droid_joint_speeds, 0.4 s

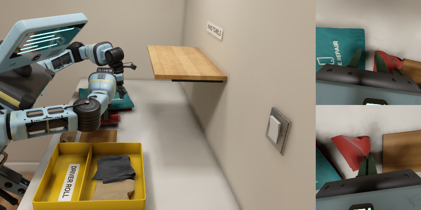R joints 124 -14 -80 73 86 -98 -99, 445 164 55, -1 3 -100, 10 -99 -3, 3. L joints 144 60 -95 110 95 -91 50, 518 310 112, 17 1 -99, 0 -100 -1, 40. Torso joints 279. Base. Camera 529 -1074 661, 12 91 -40, 99 -11 5

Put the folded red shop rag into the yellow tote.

[0.02, 0.06, 0.03, 0.06, 0.02, -0.03, 0.02, 1.00, 0.00, 0.00, 0.00, 0.00, 0.00, 0.00, 0.00, 0.63, 0.000, 0.000, 0.000, 0.000]
